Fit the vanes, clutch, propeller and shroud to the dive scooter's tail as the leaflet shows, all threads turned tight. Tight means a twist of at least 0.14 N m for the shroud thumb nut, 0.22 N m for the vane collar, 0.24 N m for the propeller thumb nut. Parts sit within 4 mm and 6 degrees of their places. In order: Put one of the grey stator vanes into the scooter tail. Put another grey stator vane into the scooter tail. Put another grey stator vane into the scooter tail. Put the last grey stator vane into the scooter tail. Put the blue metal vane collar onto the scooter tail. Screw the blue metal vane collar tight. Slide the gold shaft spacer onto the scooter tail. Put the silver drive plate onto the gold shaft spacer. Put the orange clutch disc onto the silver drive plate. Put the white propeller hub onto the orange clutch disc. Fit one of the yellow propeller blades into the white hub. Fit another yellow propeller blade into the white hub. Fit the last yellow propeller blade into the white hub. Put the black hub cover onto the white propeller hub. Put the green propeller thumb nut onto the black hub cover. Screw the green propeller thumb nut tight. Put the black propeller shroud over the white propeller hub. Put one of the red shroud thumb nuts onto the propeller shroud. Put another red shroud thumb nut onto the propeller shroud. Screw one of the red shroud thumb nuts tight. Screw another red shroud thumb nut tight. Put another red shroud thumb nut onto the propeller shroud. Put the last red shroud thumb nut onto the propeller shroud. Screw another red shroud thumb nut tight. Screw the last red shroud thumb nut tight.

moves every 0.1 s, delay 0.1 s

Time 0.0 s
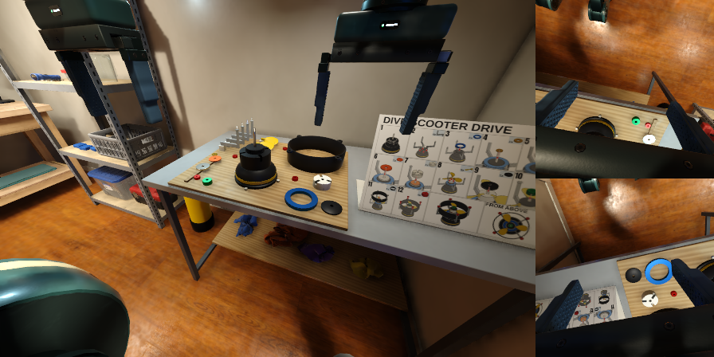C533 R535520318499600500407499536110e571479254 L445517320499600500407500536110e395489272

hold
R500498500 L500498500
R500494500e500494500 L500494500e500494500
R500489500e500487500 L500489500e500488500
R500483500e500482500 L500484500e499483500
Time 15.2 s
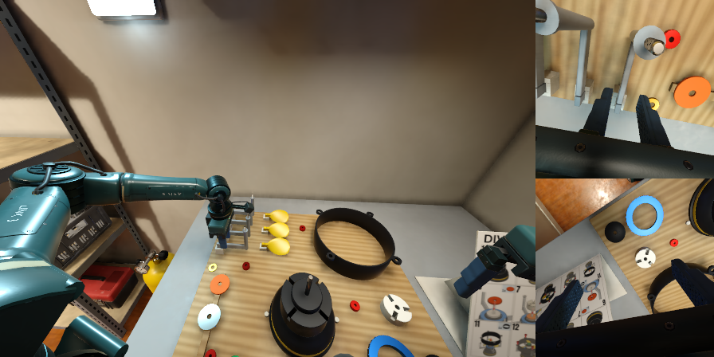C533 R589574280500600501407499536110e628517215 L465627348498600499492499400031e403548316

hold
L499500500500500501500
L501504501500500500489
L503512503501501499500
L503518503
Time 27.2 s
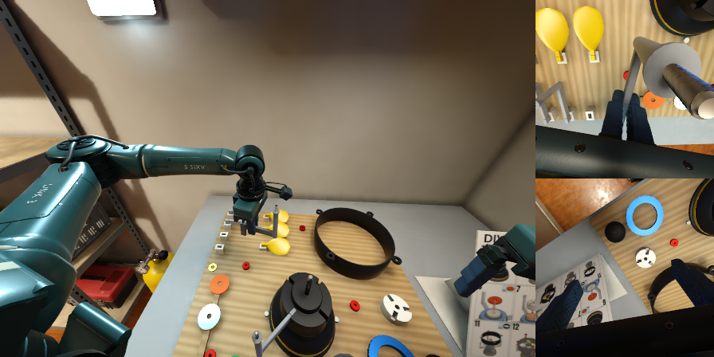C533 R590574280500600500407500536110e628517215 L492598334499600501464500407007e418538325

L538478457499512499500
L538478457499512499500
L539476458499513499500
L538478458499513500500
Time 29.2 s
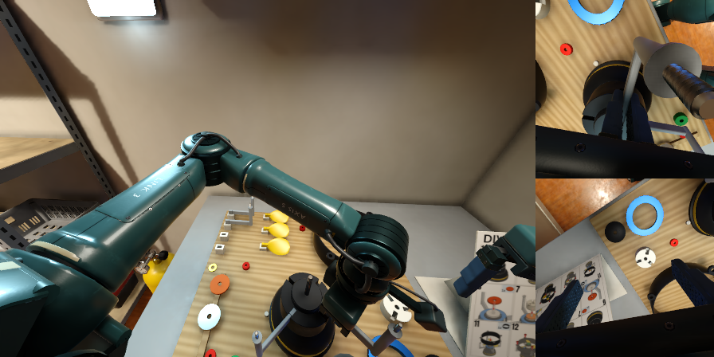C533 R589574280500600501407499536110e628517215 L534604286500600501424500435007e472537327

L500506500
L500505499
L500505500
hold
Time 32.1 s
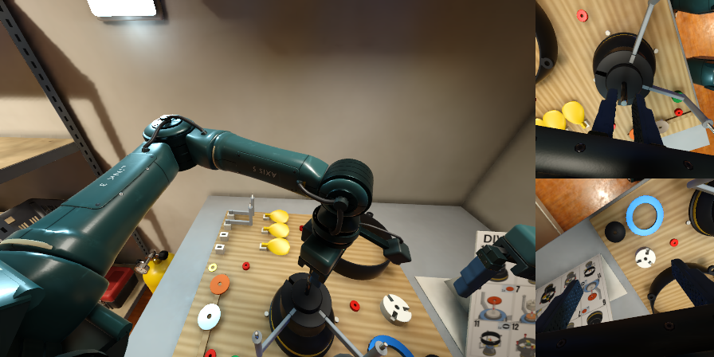C533 R589574280500600501407499536110e628517215 L524588300499600501432500426023e458531329

L466517546500489500500
L466521546500488501500
L465525546500488501500
L466525546501489501500
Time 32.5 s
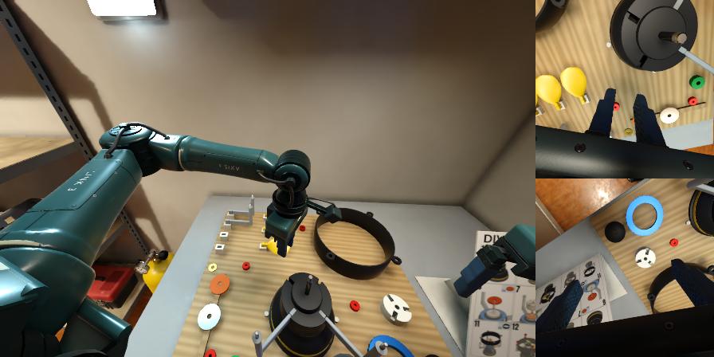C533 R589574280500600501407499536110e628517215 L509596321499600500447499415024e437535330

L467525546501489500500
L467525546501489500503
L466525546501488501500
L466525545500488501500e483508494
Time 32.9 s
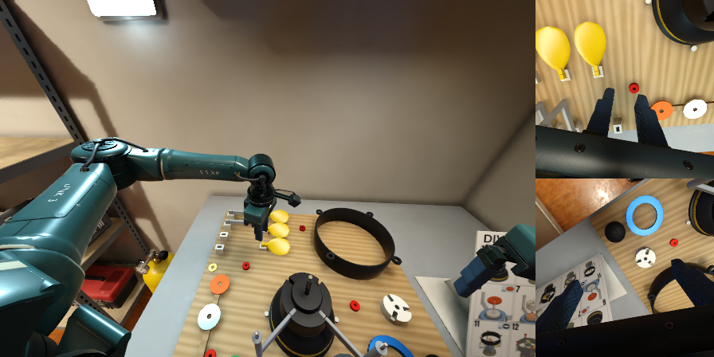C533 R589574280500600501407499536110e628517215 L494607341499600500462500408027e423541327

L466525546500489500500e488507495
L466524546501489500500
L466525546501488501500
L468524545501489501503
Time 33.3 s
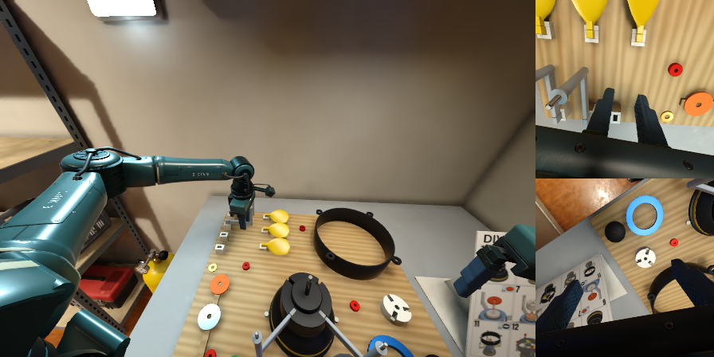C533 R589574280500600501407499536110e628517215 L479618362498600500479499402027e417545325

L473520537501491500500
L479515529501493500500
L489508516501496500500
hold
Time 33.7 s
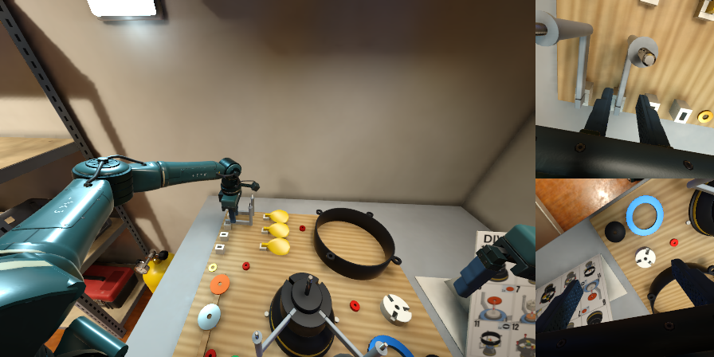C533 R589574280500600501407499536110e628517215 L468627377497600500492499400030e419550325

hold
L501499500
hold
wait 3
L500508500500500500490
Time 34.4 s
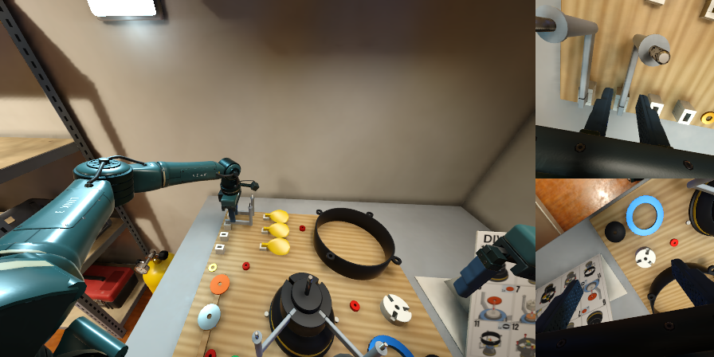C533 R589574280500600501407499536110e628517215 L468627377497600500492500400030e419550325

L500516500
L500520500
L500518501
L500511500
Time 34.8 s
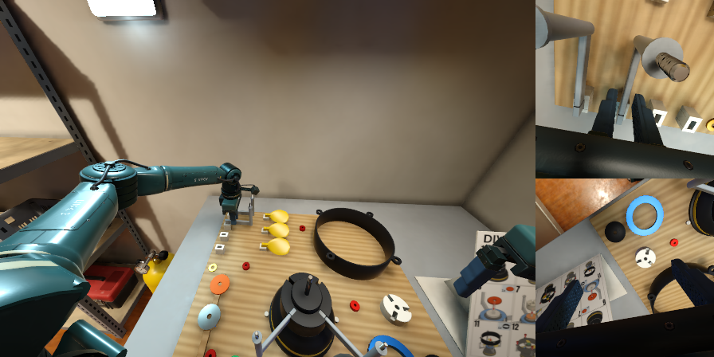C533 R589574280500600500407499536110e628517215 L468632377497600500492500400020e421553325

hold
hold
L500500500500500500480
hold
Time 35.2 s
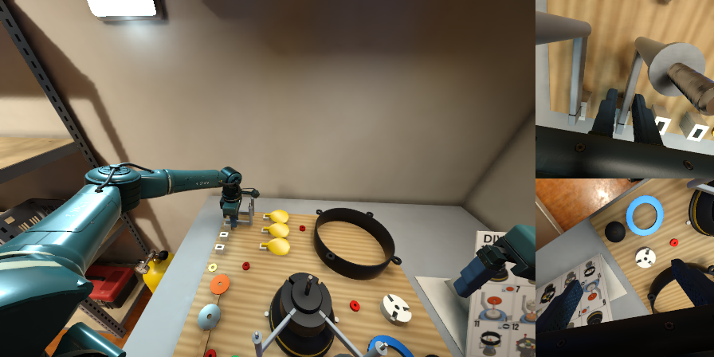C533 R589574280500600501407499536110e628517215 L468635377497600500492500400020e421554325

hold
hold
hold
hold
L500488500
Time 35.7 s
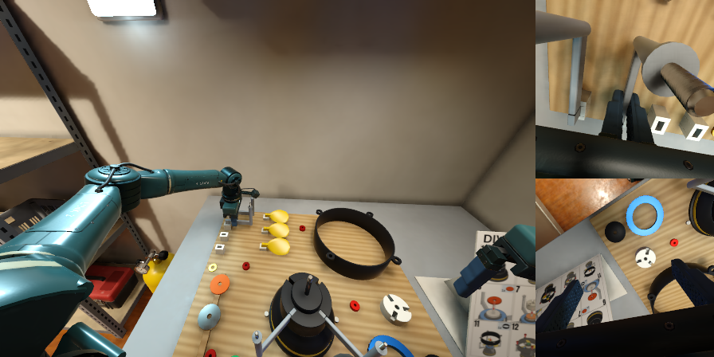C533 R589574280500600501407499536110e628517215 L468635377497600500492500400007e421554325

L501474500
L502463499
L505460496500499500500
L514463486500495500500
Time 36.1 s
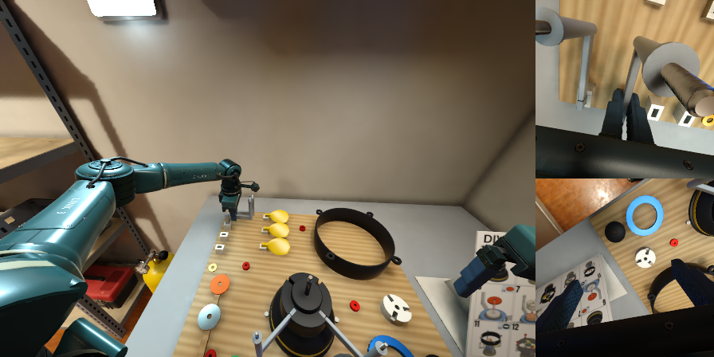C533 R589574280500600500407499536110e628517215 L468625377497600501492500400007e419550325

L526468475500491500500e499482501
L536477466500488500500
L542485460499486499500
L544490459499486499500
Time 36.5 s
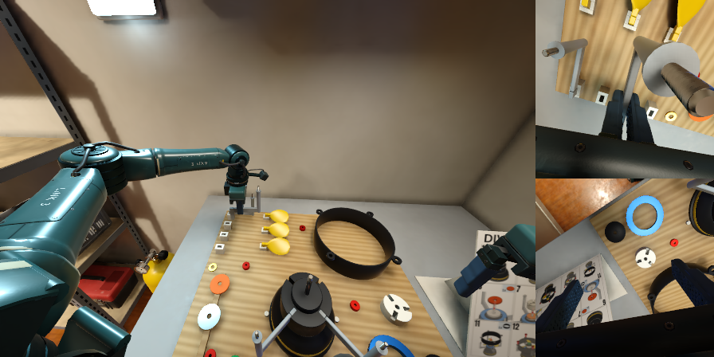C533 R590574280500600500407499536110e628517215 L479611367497600501504501400007e419542325

L544491459500486500500
L544490459500485500500
L544489459500485499500
L544490459500486499500
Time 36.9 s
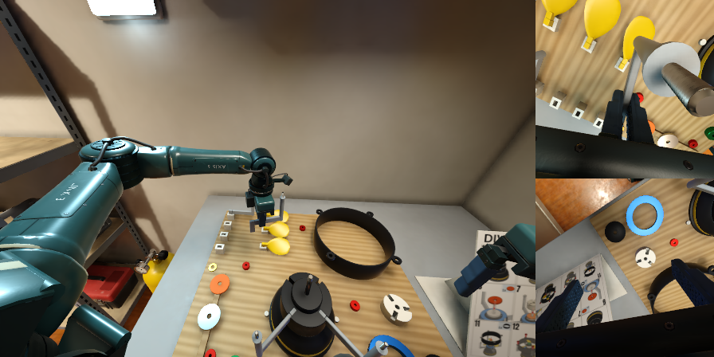C533 R589574280500600500407500536110e628517215 L498607348498600501526501403007e427541328

L544490459500486499500e535492506
L544490459500485499500
L544490459499485499500
L544490459499485499500
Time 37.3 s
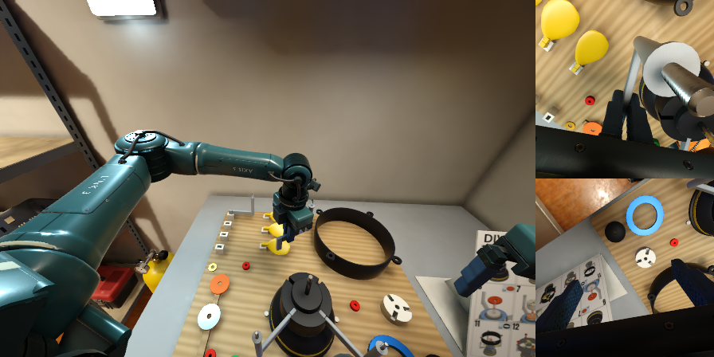C533 R589574280500600500407500536110e628517215 L517602330499600501547501412007e443538331

L542491461500486499500
L530500471500490500500
L518507483500494500500
L508507493
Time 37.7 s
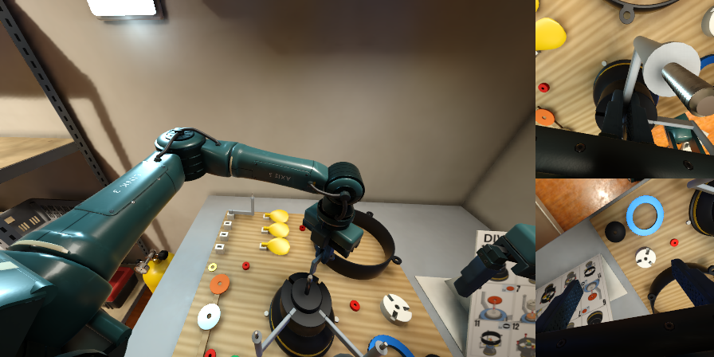C533 R589574280500600500407499536110e628517215 L534599314499600501563501422007e461537330

hold
hold
hold
L501507501
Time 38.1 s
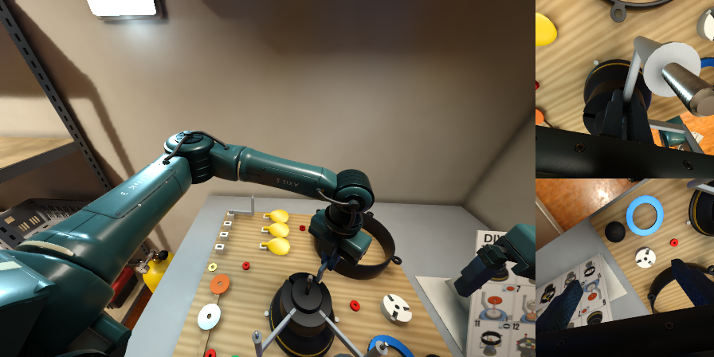C533 R589574280500600501407499536110e628517215 L536601312499600500565501424007e464538329

L501513502
L501511501
L500506500
L500505500
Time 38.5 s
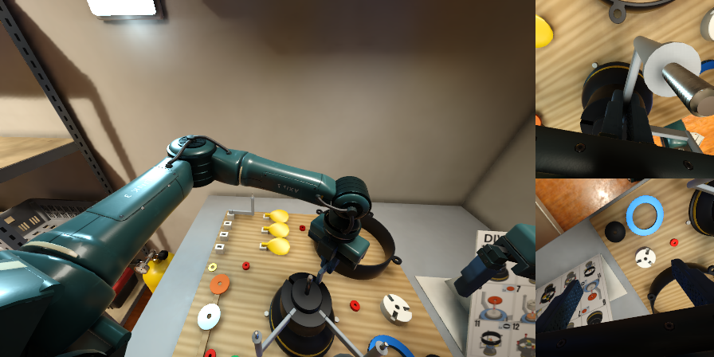C533 R589574280500600500407499536110e628517215 L536605312499600500565501424007e464540329

L500505500
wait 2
L500500500
hold
L500501500
L499507500
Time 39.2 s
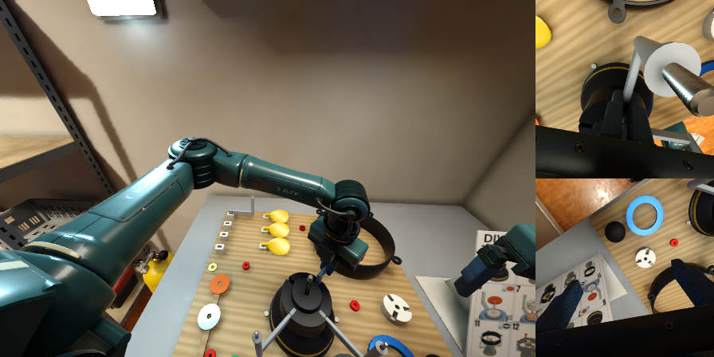C533 R589574280500600501407499536110e628517215 L536607312499600500565501424007e464541329

L499514499
L499518499
L500520500
L500518500
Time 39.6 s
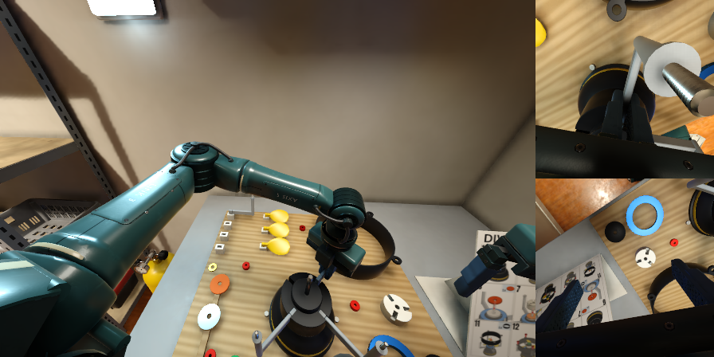C533 R589574280500600501407499536110e628517215 L536612312499600500565501424007e464544329

L500514500
L500507500
L500502500500500500513
hold
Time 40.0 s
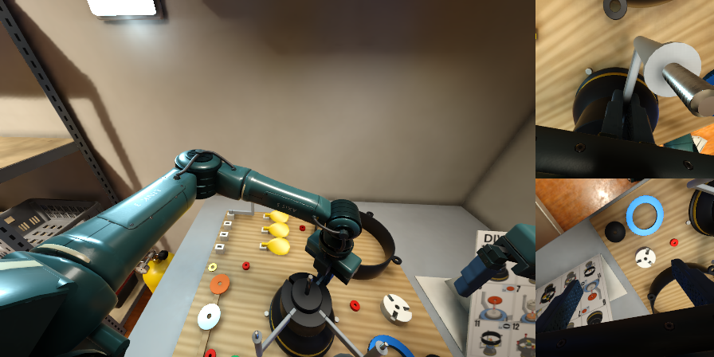C533 R589574280500600501407499536110e628517215 L536618312499600500564501424007e465547329

hold
hold
hold
hold
L500487500
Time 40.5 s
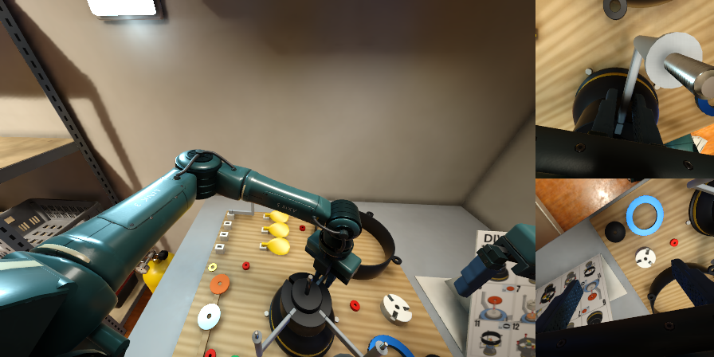C533 R589574280500600501407499536110e628517215 L536618312499600500564501424020e465547329

L498475503
L488474514500504500500
L477481527500508500503
L467492538500511500500
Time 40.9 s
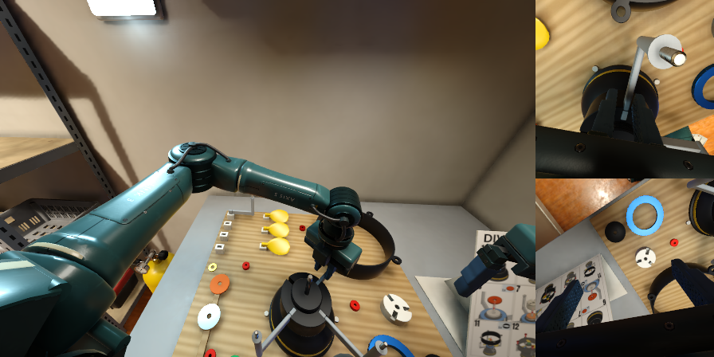C533 R589574280500600501407499536110e628517215 L534610315499600501563501422020e461543330

L461503543499513500500e459496502
L460508545499513501500e461499500
L460508546500513501500
L460508546501513501500
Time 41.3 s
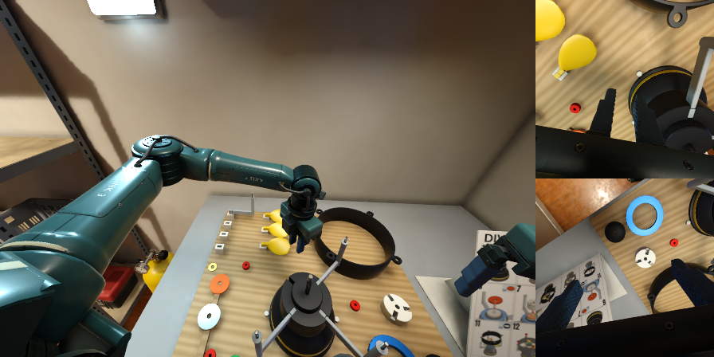C533 R590574280500600501407499536110e628517215 L518610333499600500547500412023e445541331

L460508546501513500503
L460508546500514500500
L460508546500514501503
L460508546500513501500
